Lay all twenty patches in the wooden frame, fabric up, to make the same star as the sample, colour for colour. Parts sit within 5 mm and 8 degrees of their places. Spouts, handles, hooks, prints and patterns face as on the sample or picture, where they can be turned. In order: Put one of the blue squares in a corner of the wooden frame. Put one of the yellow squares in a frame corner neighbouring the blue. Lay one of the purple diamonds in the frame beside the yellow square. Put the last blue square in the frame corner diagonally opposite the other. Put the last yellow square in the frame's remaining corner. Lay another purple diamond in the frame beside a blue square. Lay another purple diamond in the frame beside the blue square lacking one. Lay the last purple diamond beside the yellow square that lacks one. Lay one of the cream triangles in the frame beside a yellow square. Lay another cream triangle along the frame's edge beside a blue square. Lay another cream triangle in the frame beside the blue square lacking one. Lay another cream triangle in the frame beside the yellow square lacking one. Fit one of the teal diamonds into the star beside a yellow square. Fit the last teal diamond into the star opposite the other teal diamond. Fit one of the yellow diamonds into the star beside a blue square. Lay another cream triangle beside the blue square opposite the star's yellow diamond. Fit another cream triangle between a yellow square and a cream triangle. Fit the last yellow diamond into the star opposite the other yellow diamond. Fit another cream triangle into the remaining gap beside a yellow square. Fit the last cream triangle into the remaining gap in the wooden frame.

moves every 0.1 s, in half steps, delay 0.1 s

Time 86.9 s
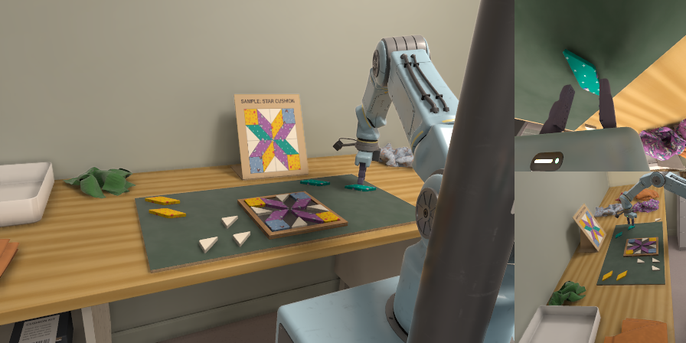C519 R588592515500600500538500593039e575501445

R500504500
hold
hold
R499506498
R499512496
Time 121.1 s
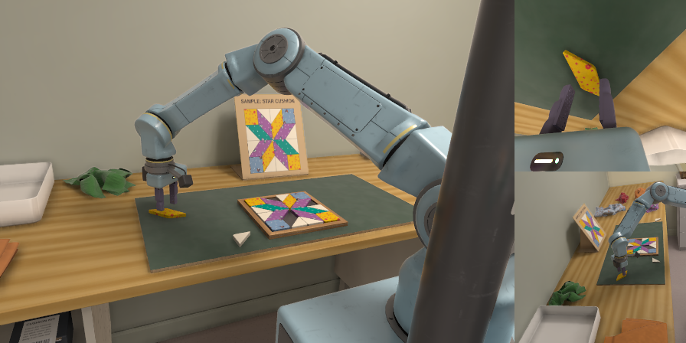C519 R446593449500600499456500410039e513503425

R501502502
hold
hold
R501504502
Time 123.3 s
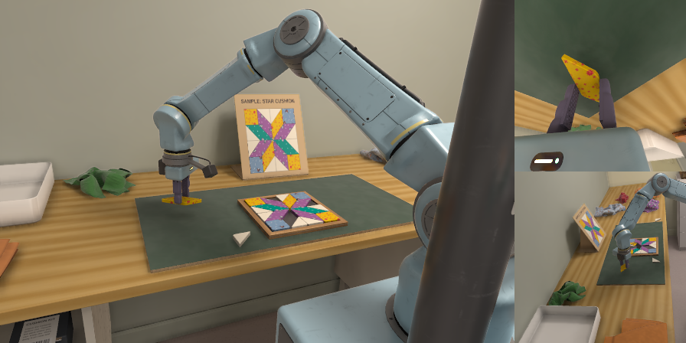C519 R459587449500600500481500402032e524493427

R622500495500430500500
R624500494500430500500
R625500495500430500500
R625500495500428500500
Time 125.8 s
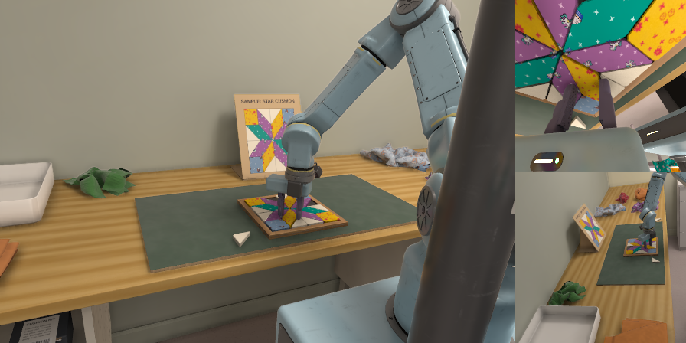C519 R528594446501600499593499462036e578480431

R502488499
R498482497
R492478493
R475478481
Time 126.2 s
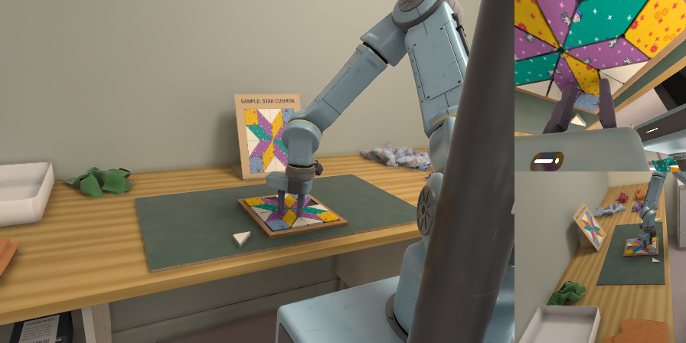C519 R528592446501600499592499462036e578479430

R455482467500498500500
R432490451500496500500
R421496439500496500500
R419502436e429504499
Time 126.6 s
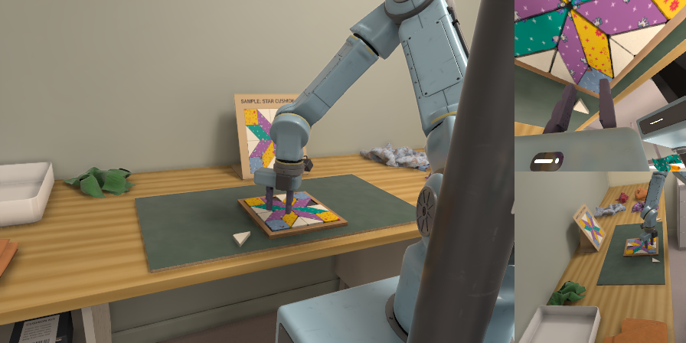C519 R519588439501600499593499463036e571476428

R420506438500498500500e428510502
R438512455500498500500
R455516467
R477518483
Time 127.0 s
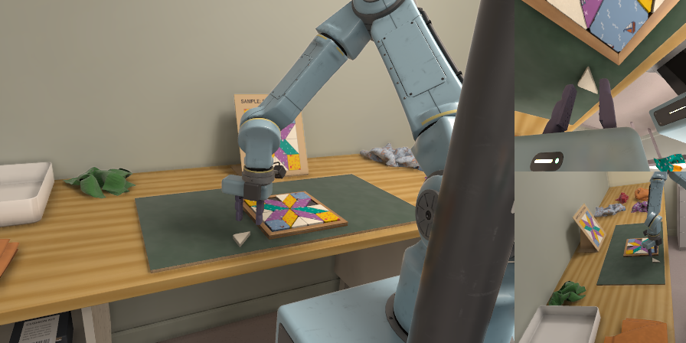C519 R502589426501600500594499465036e556477428

R492514493
R499510498
R500506500500498500500
hold
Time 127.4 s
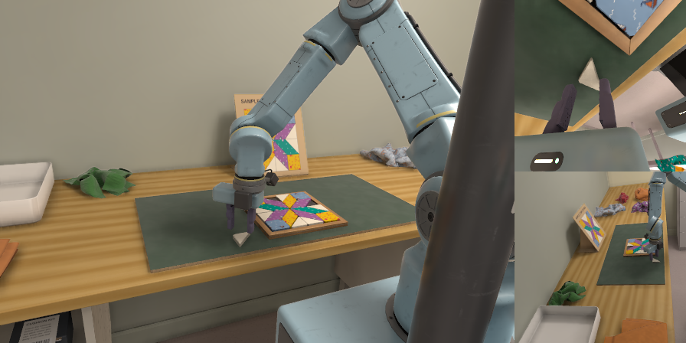C519 R499592424501600500594499465036e551479428

hold
R497506500
R496514501
R497518500
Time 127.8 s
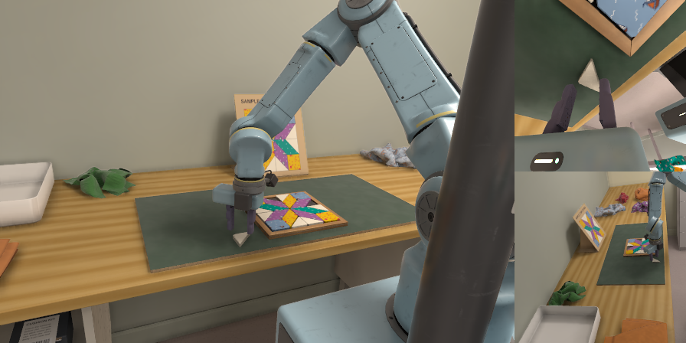C519 R499593424501600500594499466036e551480429

R497518500
R499512498
R500506500500500500493
hold
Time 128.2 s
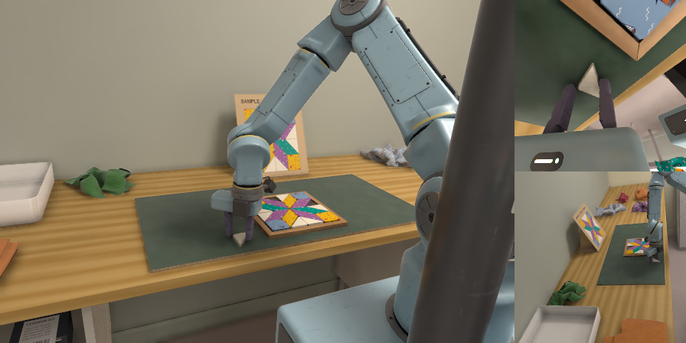C519 R498597424501600500594499466036e549482430

hold
hold
hold
R500492500
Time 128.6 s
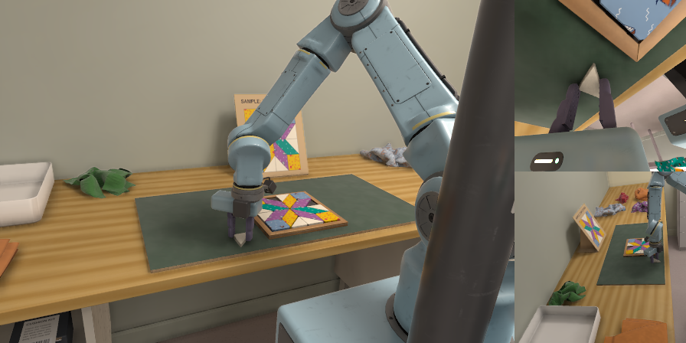C519 R499597424501600500594499466030e549482430

R500482500
R501470502500502500500
R502464509500506500500
R507466522500520500500
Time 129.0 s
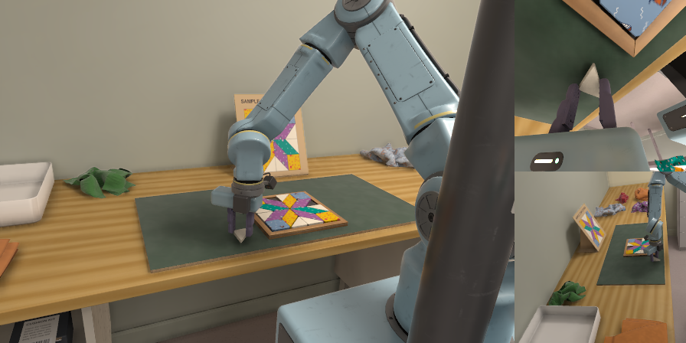C519 R499593424501600500594499465030e550480428

R512472539500534500500
R517484555500550500500
R519494568500562500500e527506509
R523500576500568500500
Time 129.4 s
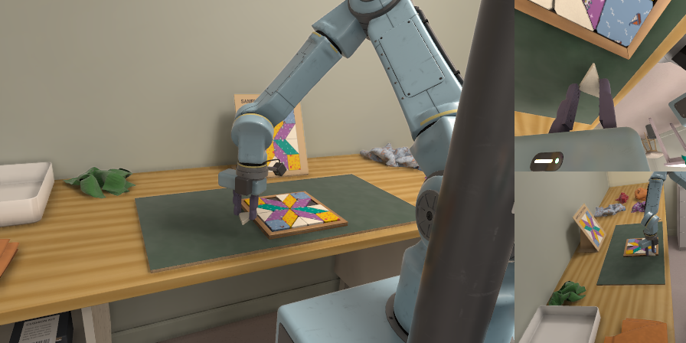C519 R501587432501600500582499443030e556477427

R524502575500570500500
R523500573500568500500
R524500577500570500500
R524500577500570500500
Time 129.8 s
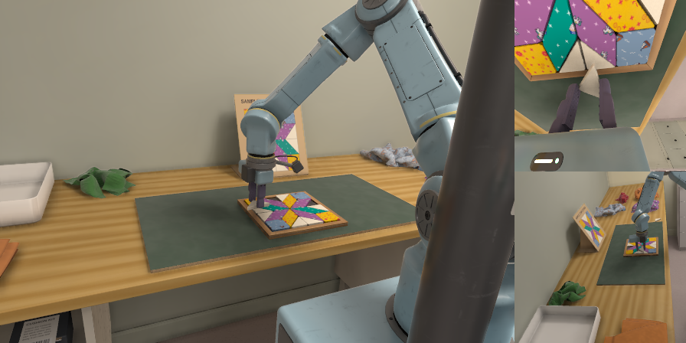C519 R506587448501600499542499409030e560479430

R523500576500568500500
R521504574502568499500e506518518
R521508567502562499500e505522519
R518512557500550500500e499520516
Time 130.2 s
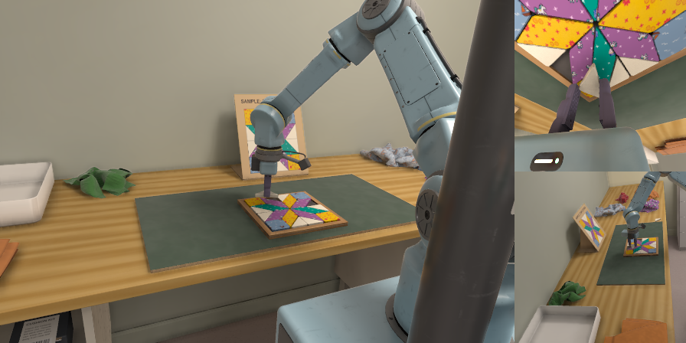C519 R511587465500600499490499400030e562482433

R512516539500534500500e497518512
R505516519500518500500
R502516506
R500510503
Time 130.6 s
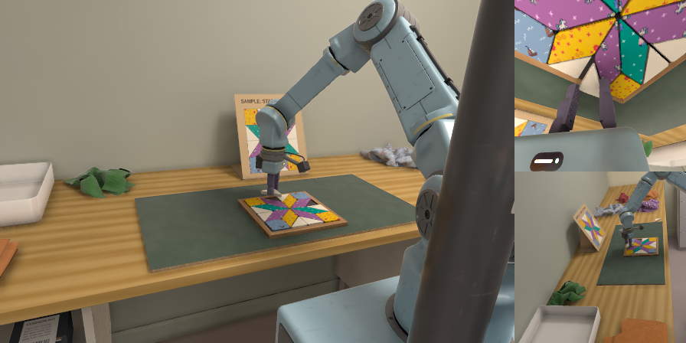C519 R514591474500600499462499407030e562487436

R500506500
hold
hold
hold
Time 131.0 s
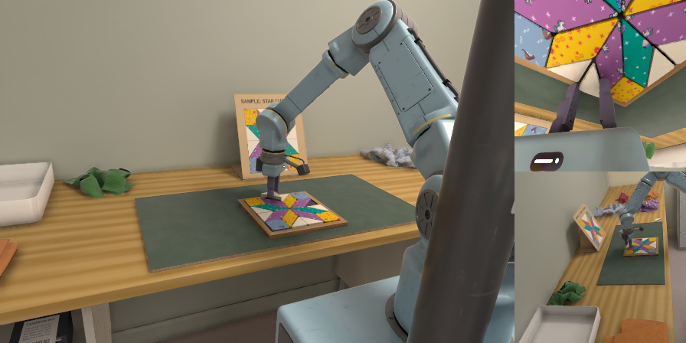C519 R514592474500600499462499407030e562488437

R498502501502502499500
R498504501
R497508500500502500500
R500510500
hold
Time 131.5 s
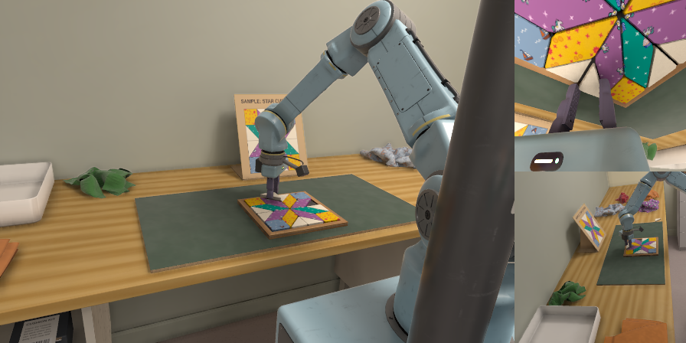C519 R514593474501600499461500408030e561488437

R500502500500500500504
R500502500
hold
R500494500
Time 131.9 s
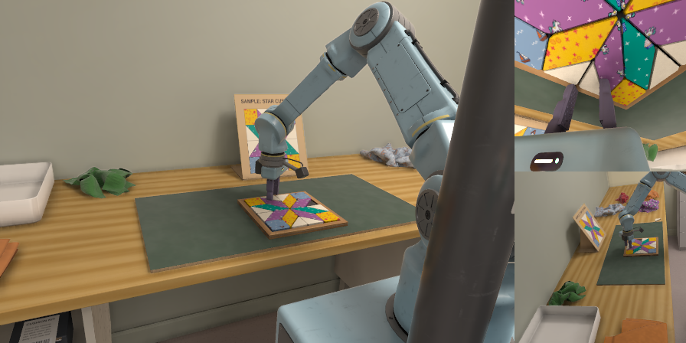C519 R514594475501600499461500408034e561489437

R502488499500500500503
R504482499
R512478499
R534476499
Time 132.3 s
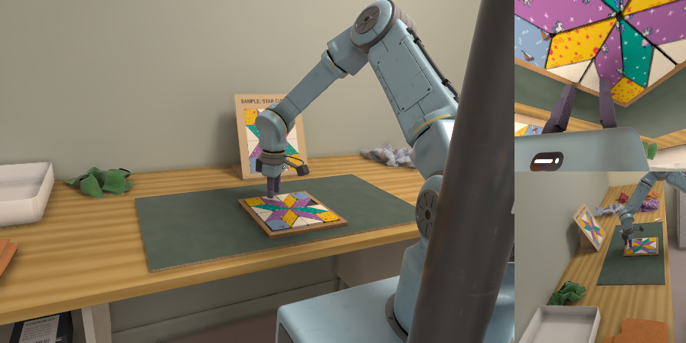C519 R514592474501600499461500408037e561487436

R564480499
R596490500
R616496500
R627500499
